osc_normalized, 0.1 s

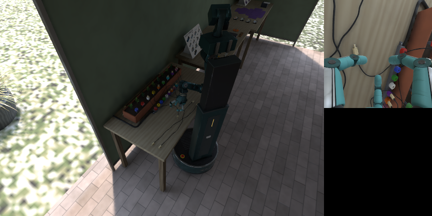R 68 259 921, 16 46 -87, 86 37 36, 56, tips 0 -36 141, 31 18 142, -31 18 142. Base. Camera -1005 710 2154, 65 -20 -73, -31 -95 -1

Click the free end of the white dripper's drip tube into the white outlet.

[-0.013, -0.016, -0.012, 0.031, -0.061, 0.156, 0.24, 0.000, 0.000, 0.000, 0.000, 0.000, 0.000, 0.000, 0.000, 0.000, 0.000, 0.000, 0.000]
